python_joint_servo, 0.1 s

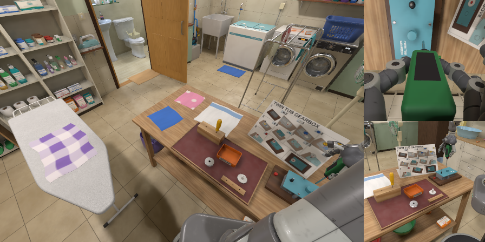R joints 56 30 6 94 -22 64 -33, 426 -454 1044, 1 -2 -100, 85 -53 2, 35, tips 0 -30 175, 30 94 176, 0 28 178, -30 94 176. Torso joints 809. Base. Camera 20 169 1680, 69 11 -72, 16 -99 0
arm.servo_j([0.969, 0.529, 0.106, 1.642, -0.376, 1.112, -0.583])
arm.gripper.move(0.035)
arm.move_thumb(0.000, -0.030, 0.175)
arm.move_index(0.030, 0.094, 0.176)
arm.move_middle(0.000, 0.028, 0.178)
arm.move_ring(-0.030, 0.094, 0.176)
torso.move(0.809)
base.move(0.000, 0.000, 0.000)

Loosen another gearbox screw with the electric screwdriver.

arm.servo_j([1.038, 0.528, 0.095, 1.655, -0.362, 1.096, -0.661])
arm.gripper.move(0.020)
arm.move_thumb(0.000, -0.008, 0.168)
arm.move_index(0.030, 0.095, 0.176)
arm.move_middle(0.000, -0.007, 0.163)
